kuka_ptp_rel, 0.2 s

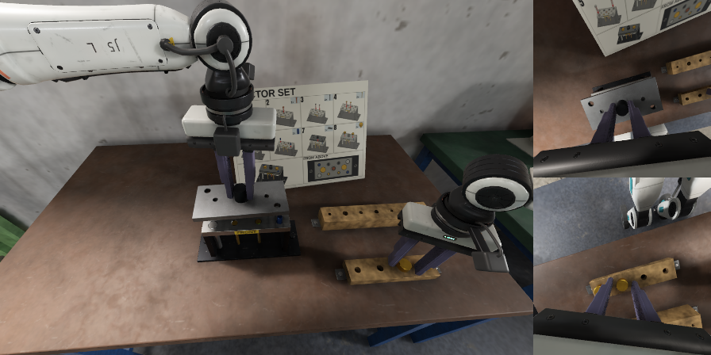R joints 107 71 -123 126 85 -74 -105, 351 -309 39, 0 0 -100, 37 93 0, 42. L joints 108 21 -96 97 -73 89 -109, 431 50 192, 0 0 -100, -7 -100 0, 27. Torso joints 355. Base. Camera 153 -1 506, 71 0 -71, 0 -100 0

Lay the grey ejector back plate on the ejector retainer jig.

R: PTP_REL {A1 -0.11, A2 -0.03, A3 -0.07, A4 -0.04, A5 -0.12, A6 0.14, A7 0.01}
L: PTP_REL {A1 -0.86, A2 -0.94, A3 -0.38, A4 -0.06, A5 -0.78, A6 -0.72, A7 0.04}
L: GRIP(0.2)
SET_torso({t1 0.9})
